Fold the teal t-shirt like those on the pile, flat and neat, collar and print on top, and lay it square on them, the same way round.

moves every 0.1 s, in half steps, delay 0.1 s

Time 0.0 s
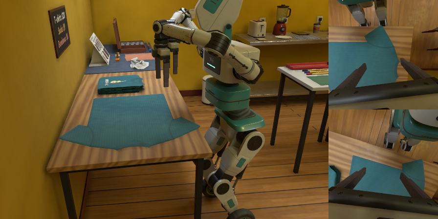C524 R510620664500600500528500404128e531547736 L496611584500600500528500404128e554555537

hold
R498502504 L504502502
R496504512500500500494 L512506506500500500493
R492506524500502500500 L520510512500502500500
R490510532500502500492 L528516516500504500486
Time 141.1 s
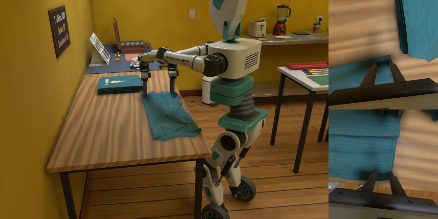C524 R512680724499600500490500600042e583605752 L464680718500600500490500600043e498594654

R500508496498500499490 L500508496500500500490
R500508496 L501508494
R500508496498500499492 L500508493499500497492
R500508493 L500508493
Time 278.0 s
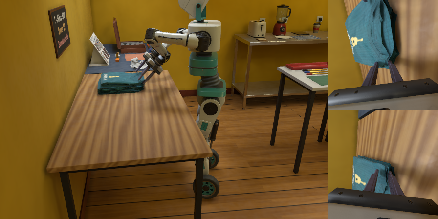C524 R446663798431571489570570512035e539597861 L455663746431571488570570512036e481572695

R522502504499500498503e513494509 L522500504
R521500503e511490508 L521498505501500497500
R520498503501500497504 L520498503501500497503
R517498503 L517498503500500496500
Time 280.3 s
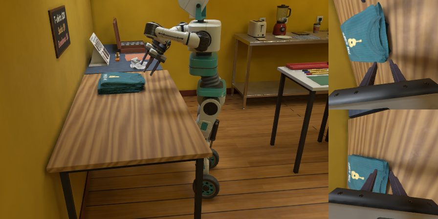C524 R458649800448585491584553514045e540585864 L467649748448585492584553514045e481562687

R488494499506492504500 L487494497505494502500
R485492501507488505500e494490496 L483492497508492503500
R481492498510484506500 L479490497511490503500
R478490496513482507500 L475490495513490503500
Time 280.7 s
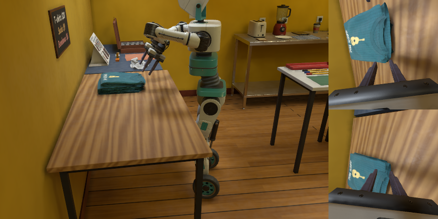C524 R455647800446584492581554524045e539584863 L464647747447585493582553522045e481562685

R473490496515480508500 L470490495515488503500
R469488496516476510503 L466490495518484504503
R465488493516474510500 L464490496518484504500
R463490494517474511500 L462490497519484506500
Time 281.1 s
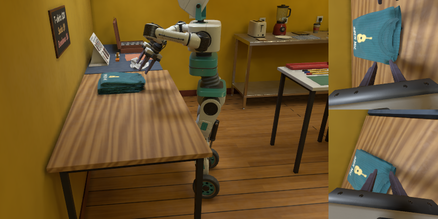C524 R449645799442581492572555543047e536583862 L457645746445584498578551536045e480563679

R464492491519474511500 L461492498521484505500
R464492491519474511500 L461492498520484503500
R463492490519474511500 L460494496518482504500
R461494490516474510500e483488489 L461494498519482506500
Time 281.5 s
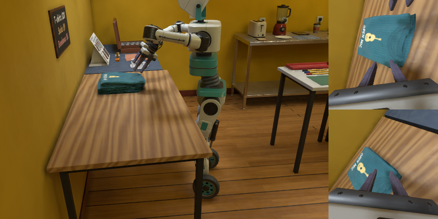C524 R442643797438578491559553561048e533582859 L450643745443582503572548551048e480564673

R461496490516474510500 L459496499519484506500
R461496489519474511503 L459496499521484505503
R462498488519474511500 L459498499520484503500
R461498489517474511500 L459498499518484504500e500508491
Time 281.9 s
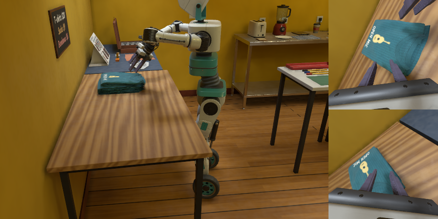C524 R432642794434574489538546580048e528580856 L440642745439579507561541568048e480567669

R461500489517474511500 L459500499519484506500
R460502487519474511500 L457500499519482506504
R459502485518472509500 L457504499518482504500
R458504483516474510500 L455504500519484506505
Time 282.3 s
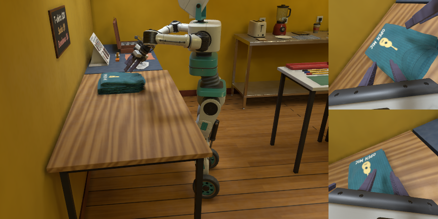C524 R424643791431571485517536592051e524580853 L430642745435576509549532581048e479570666

R460506482517474511500 L453506501521484505500
R459508481519474511503 L454506503521484505500
R456508480519474511500e474494471 L454508503519484506500
R457510477517474511504 L454510506518484504500
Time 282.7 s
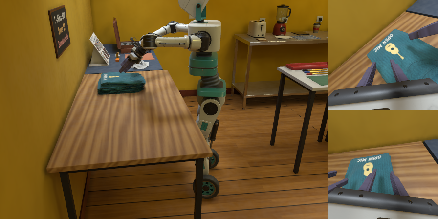C524 R415644788430568481499526597051e519580848 L422644745432572512539522589053e479575665

R457510477516474510500 L454512506518484504500
R460514478516476510500 L455512505518484504503
R463512481516478510500 L460512505516486505500
R469510482513480509500 L464512505513488504500e500516509
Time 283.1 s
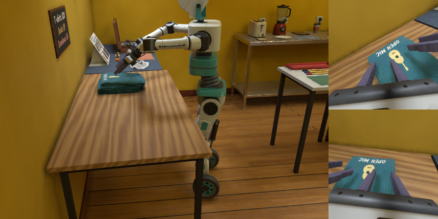C524 R405647782429566475476511596055e513580841 L410646746428568513526509596053e479581667

R472508485510484506500 L471508504513490504500e498510514
R478510487509488504500 L475508504511492503500e499512512
R483506489506490504500 L481506503508494503500
R489506492505492502500 L487504502
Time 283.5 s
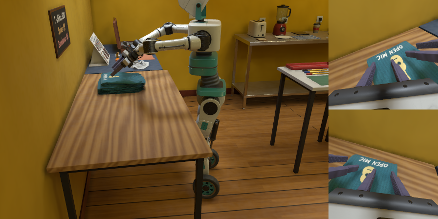C524 R399649779429565472465502594055e509581834 L404649747425565513518501598056e479584670

R494500496 L494502501
R498500501501500502500
hold
hold
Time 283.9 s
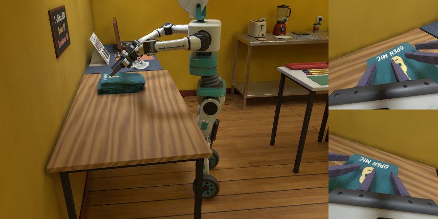C524 R398649778429564471462500593055e508582833 L403649747425564513517500598056e479585670

R500504500 L500504500
R500508500 L500508500502498499500
R500514500 L500514500
R500518500 L500516500
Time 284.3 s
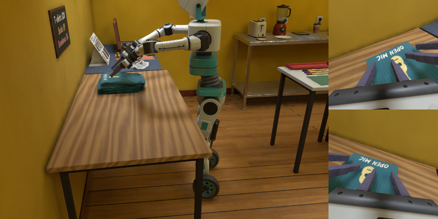C524 R398650779429564471462500593055e508582833 L403650747425564513517500599056e479586671

R502520499 L500518500
R501520497 L500520500
R499520498 L500520500
R500520500 L500520500
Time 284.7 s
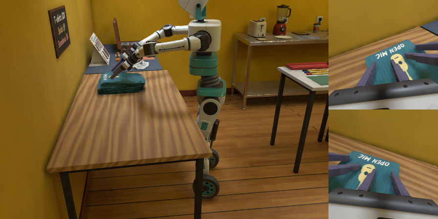C524 R398654778429564471463500593055e508585832 L403654747425564513517500599056e479588671

R500520500 L500520500
R500518500 L500518500
R500514500 L500514500
R500510500 L500510500
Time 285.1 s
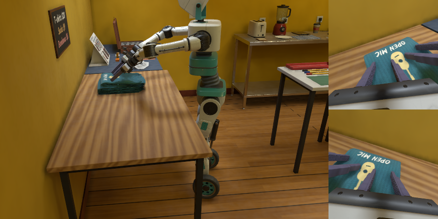C524 R398659778429564471462500593055e508587831 L403658747425564513517500599056e479591672

hold
R500502500
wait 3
R500502500 L500504500
R500506500 L500508500
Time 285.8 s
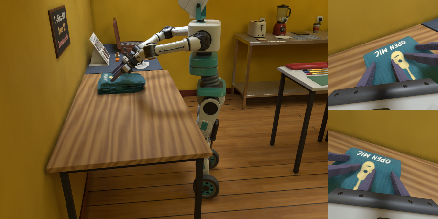C524 R398660778429564471462500593055e508588831 L403659747425564513517500599056e479591672

R500510500 L500510500
R500510500 L500508500
R500510500 L500508500
R500510500 L500508500
